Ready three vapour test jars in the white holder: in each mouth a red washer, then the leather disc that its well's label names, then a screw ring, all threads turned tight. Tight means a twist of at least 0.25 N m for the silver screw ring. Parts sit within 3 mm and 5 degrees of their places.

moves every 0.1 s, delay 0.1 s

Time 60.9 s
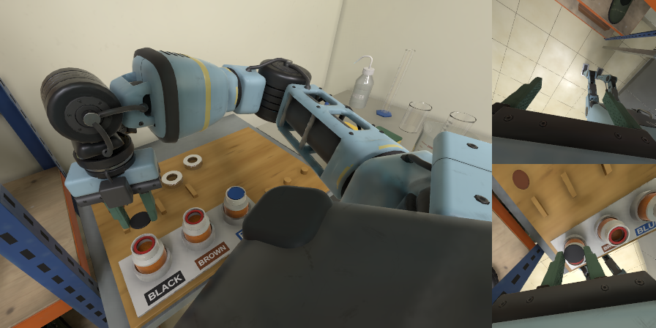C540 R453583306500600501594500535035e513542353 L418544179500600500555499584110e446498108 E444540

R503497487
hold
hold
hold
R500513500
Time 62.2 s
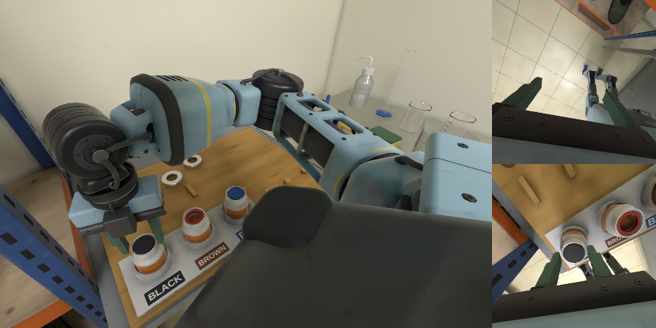C540 R453591302500600500594500535050e512546353 L418544179500600500555499584110e446498108 E444540

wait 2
R497490503
R492482508
R481485519
R470495531500500500500
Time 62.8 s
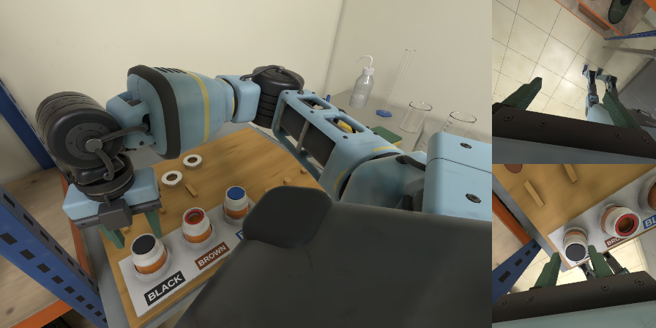C540 R451586305500600500594500535050e511544352 L418544179500600500555499584110e446498108 E444540

R464505537e491500496
R463513538e489502495
R463519537
R465523536
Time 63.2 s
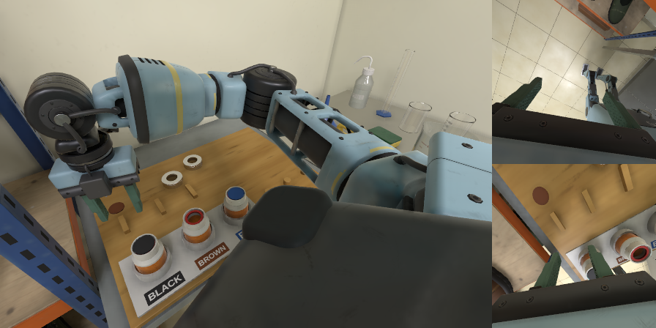C540 R433590322501600500594500535050e505545350 L417544179500600500555499584110e446498108 E444540

R466523535
R468522534
R474518527
R482513518
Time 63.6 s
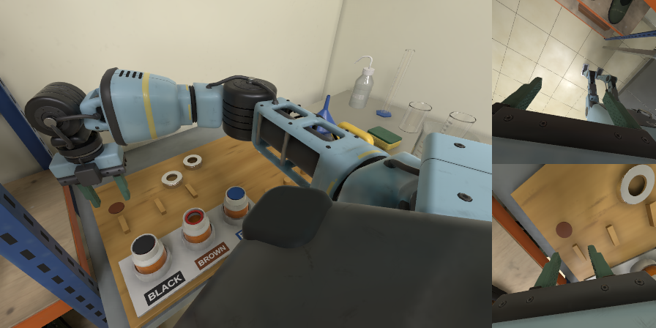C540 R421598335501600499594499535050e496549345 L418544179500600500555499584110e446498108 E444540

R491507509
R497503503
hold
hold
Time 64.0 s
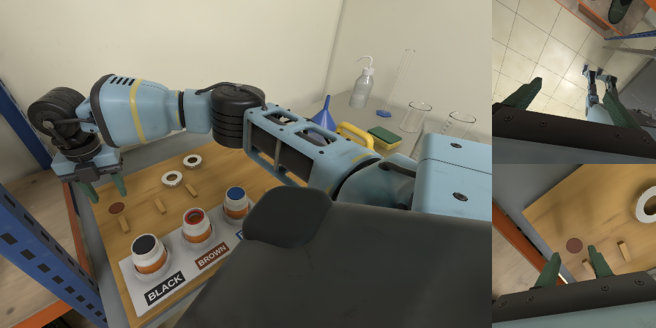C540 R417601338500600500594500535050e494550343 L417544179500600500555499584110e446498108 E444540

R501513499
R502525498
R502524499
R500513500
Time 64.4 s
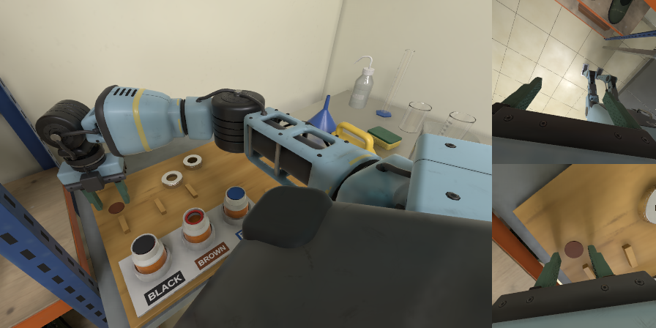C540 R418608338500600500594500535050e495553343 L417544179501600500555499584110e446498108 E444540

R500507500
hold
R500501500
R500501500500500500481
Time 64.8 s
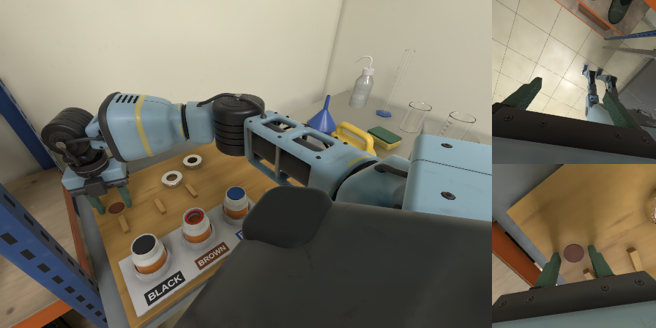C540 R418610338500600500594500535050e495554343 L417544179500600500555499584110e446498108 E444540

hold
hold
hold
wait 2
R500489500
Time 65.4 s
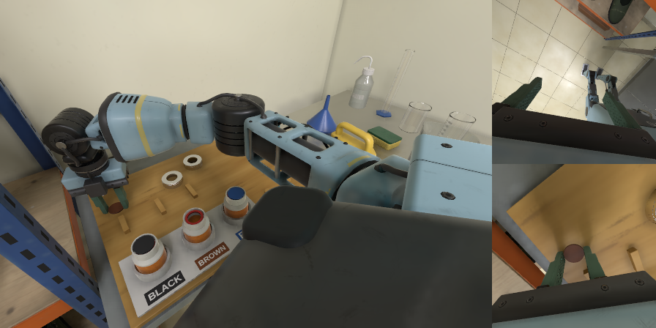C540 R418610338500600500594500535035e495554343 L417544179501600500555499584110e446498108 E444540

R503478499
R515470494
R530472488
R541475485
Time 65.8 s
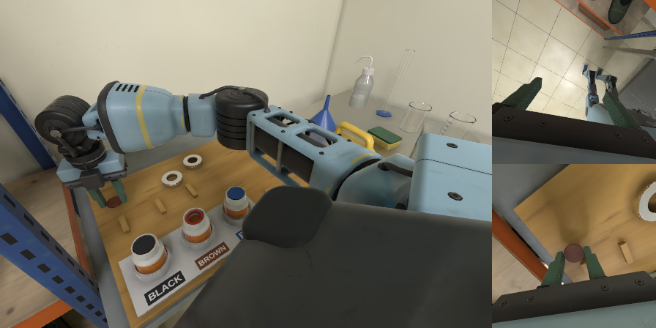C540 R422601336500600500594500535035e501550347 L418544179501600500555499584110e447498108 E444540

R547479483
R549480481
R549481481e537490513
R549482481
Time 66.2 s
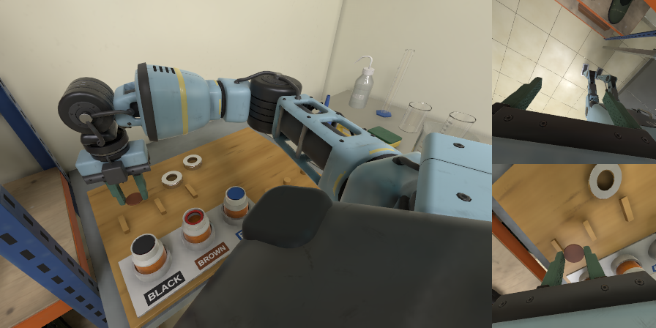C540 R442592329499600501594500535035e517546354 L417544179501600500555499584110e446498108 E444540

R549482481
R548485481
R545488482
R537491486
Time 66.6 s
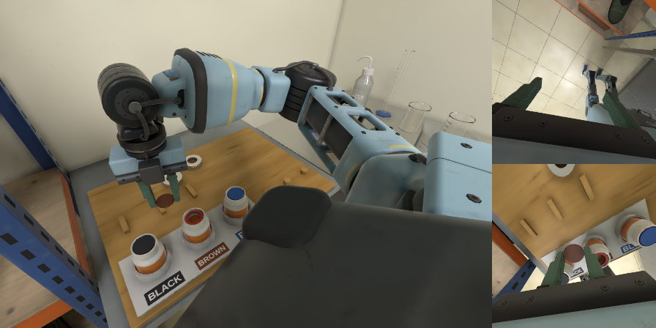C540 R465585320500600501594500535035e532544358 L417544179501600500555499584110e446498108 E444540

R527494490
R513497495
R504499498
hold
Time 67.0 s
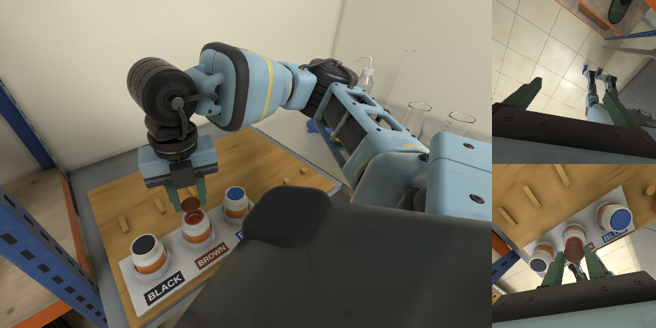C540 R473583318500600500594500535035e537544358 L417544179501600500555499584110e446498108 E444540

hold
R500512500
R500523500e504506501
R500522500
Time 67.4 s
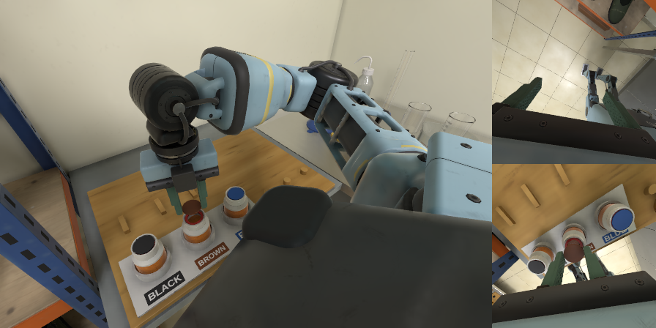C540 R473588318500600500594500535035e537545358 L417544179501600500555499584110e446498108 E444540

R499512500500500501500
R500506500
R500503501500500500515
R500501500
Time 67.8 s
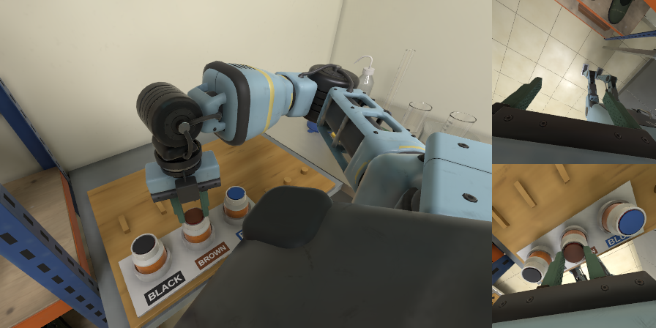C540 R473591318500600500594500535038e538546358 L418544179500600500555499584110e446498108 E444540

hold
hold
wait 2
R499490504500499500500
R497482511500497500500
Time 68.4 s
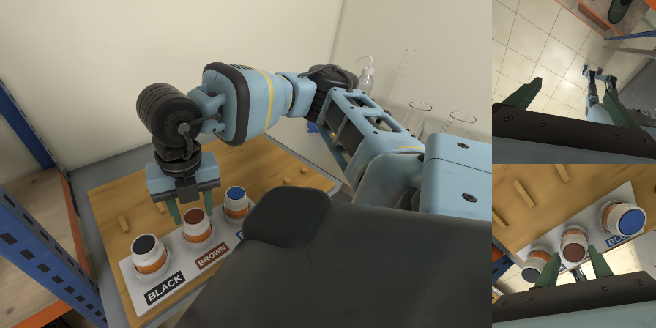C540 R473591318500600500594500535050e538546358 L418544179500600500555499584110e446498108 E444540

R494485528500493500500
R490493543500489500520
R488502552500486500500
R488508554500485500500
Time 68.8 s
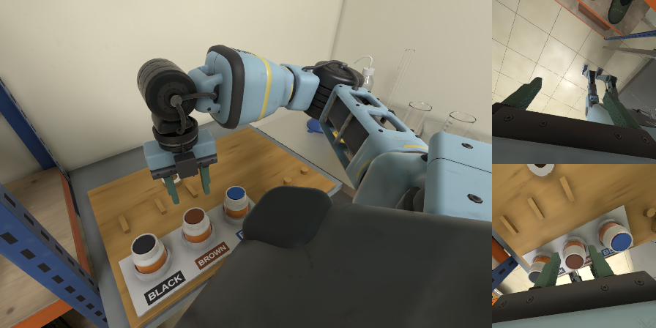C540 R468586334500600500587500549070e541545358 L418544179500600500555499584110e446498108 E444540

R488512554500486500500
R488515552501486500500
R488517551501485500500e494502500
R488517552501485501500
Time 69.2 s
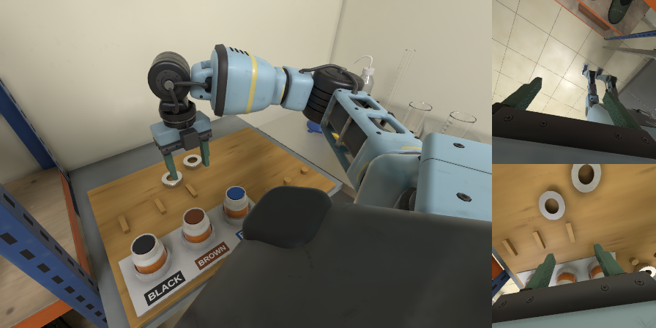C540 R464591354500600499576500565070e540547358 L418544179500600500555499584110e446498108 E444540

R488516552501486501500
R489516547500487500500
R490513538501490500500
R493509526501494500500
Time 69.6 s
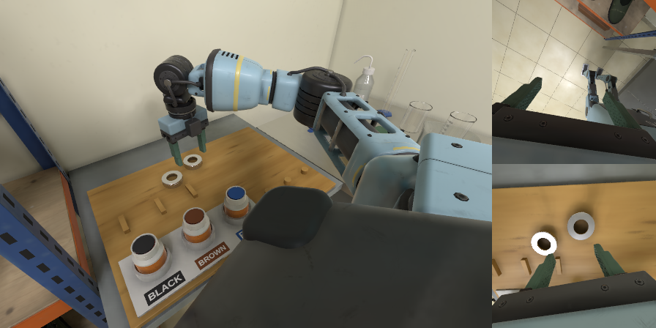C540 R459597375500600499562501579070e533549358 L418544179500600500555499584110e447498108 E444540

R496505513
hold
hold
R500500500
